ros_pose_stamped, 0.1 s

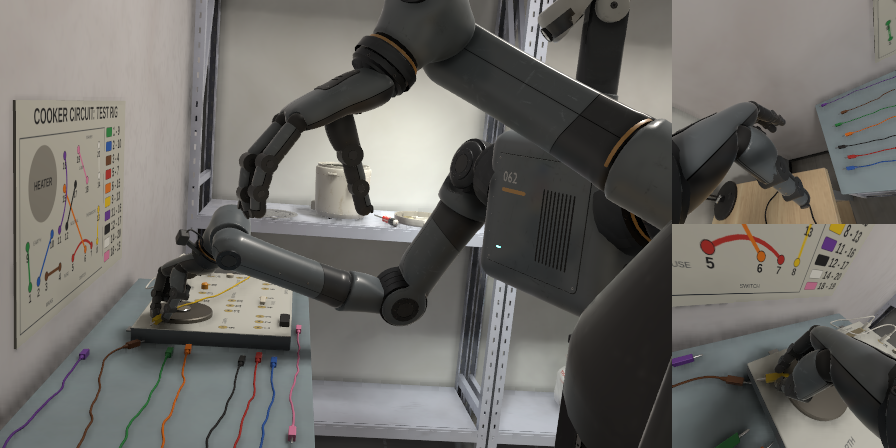R 594 -474 50, 30 12 -95, 34 -94 -2, 0, tips 14 36 123, 24 55 125, 6 44 68, -13 41 60. L 547 184 372, 0 0 -100, -100 0 0, 96, tips 17 13 122, 29 -106 123, 6 -107 125, -18 -107 121. Base. Camera 769 810 468, -37 -91 -17, -93 36 8
right_pose: {position: {x: 0.5937, y: -0.4741, z: 0.0500}, orientation: {x: -0.972, y: -0.168, z: -0.159, w: 0.037}}
right_gripper: {position: 0.0000}
right_thumb: {thumb_x: 0.0143, thumb_y: 0.0364, thumb_z: 0.1228}
right_index: {index_x: 0.0242, index_y: 0.0552, index_z: 0.1246}
right_middle: {middle_x: 0.0056, middle_y: 0.0438, middle_z: 0.0679}
right_ring: {ring_x: -0.0133, ring_y: 0.0407, ring_z: 0.0600}
left_pose: {position: {x: 0.5472, y: 0.1841, z: 0.3721}, orientation: {x: 0.707, y: -0.707, z: 0.000, w: 0.000}}
left_gripper: {position: 0.0960}
left_thumb: {thumb_x: 0.0169, thumb_y: 0.0127, thumb_z: 0.1219}
left_index: {index_x: 0.0291, index_y: -0.1060, index_z: 0.1235}
left_middle: {middle_x: 0.0056, middle_y: -0.1069, middle_z: 0.1246}
left_ring: {ring_x: -0.0180, ring_y: -0.1070, ring_z: 0.1210}
base: {forward: 0.0000, left: 0.0000, turn_left: 0.000}

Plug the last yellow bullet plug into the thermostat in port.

right_pose: {position: {x: 0.5934, y: -0.4750, z: 0.0498}, orientation: {x: -0.972, y: -0.168, z: -0.159, w: 0.036}}
right_thumb: {thumb_x: 0.0203, thumb_y: 0.0577, thumb_z: 0.1146}
right_index: {index_x: 0.0223, index_y: 0.0336, index_z: 0.1141}
right_middle: {middle_x: 0.0056, middle_y: 0.0438, middle_z: 0.0653}
right_ring: {ring_x: -0.0133, ring_y: 0.0417, ring_z: 0.0574}
left_pose: {position: {x: 0.5470, y: 0.1837, z: 0.3722}, orientation: {x: 0.707, y: -0.707, z: 0.000, w: 0.000}}
base: {forward: 0.0000, left: 0.0000, turn_left: -0.001}
